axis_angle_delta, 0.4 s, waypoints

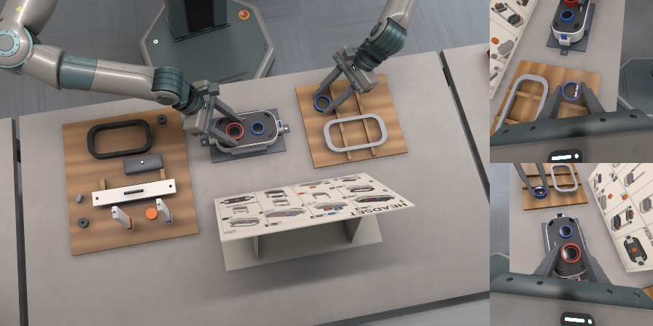R 627 -103 57, 30 52 -80, 87 -50 0, 57. L 617 169 22, 10 -54 -84, -98 -18 0, 47. Camera 1052 -258 1218, -27 12 -95, 35 94 2

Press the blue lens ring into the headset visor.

right position: -1.1 -2.8 3.0; rotation: -0.08 -0.69 0.72 0.3; gripper: 5.8
left position: 0.6 -1.3 3.0; rotation: -0.61 0.59 0.52 0.3; gripper: 3.7
